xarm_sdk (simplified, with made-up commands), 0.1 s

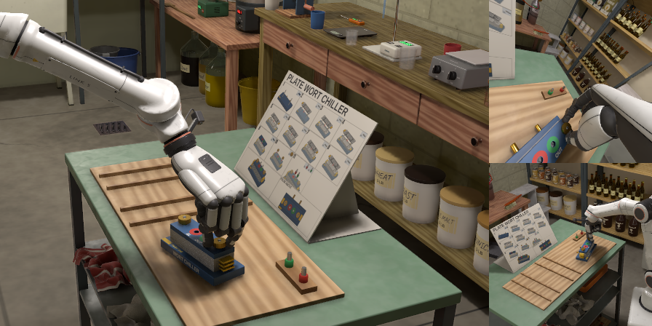R 516 -424 96, -1 0 -100, 22 -98 -1, 2, tips 8 50 177, 35 83 179, 9 63 99, -14 58 89, -31 58 80. Base. Camera -363 -1322 806, 66 63 -40, 70 -72 3
arm.set_servo_cartesian([515.9, -424.3, 96.3, -179.7, 0.3, 12.5])
arm.set_gripper_position(15)
arm.move_thumb(8.1, 49.6, 177.1)
arm.move_index(34.6, 83.2, 178.8)
arm.move_middle(9.4, 63.4, 99.4)
arm.move_ring(-13.6, 58.4, 88.7)
arm.move_little(-30.7, 57.6, 80.0)
base.move(0.0, 0.0, 0.0)

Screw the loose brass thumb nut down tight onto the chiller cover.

arm.set_servo_cartesian([515.6, -423.8, 95.7, -179.6, 0.4, 12.4])
arm.set_gripper_position(0)
arm.move_thumb(22.1, 58.6, 173.1)
arm.move_index(27.6, 73.2, 173.8)
arm.move_middle(9.4, 63.3, 98.5)
arm.move_ring(-13.7, 58.4, 87.9)
arm.move_little(-30.4, 57.6, 80.1)
base.move(0.0, -0.1, 0.0)
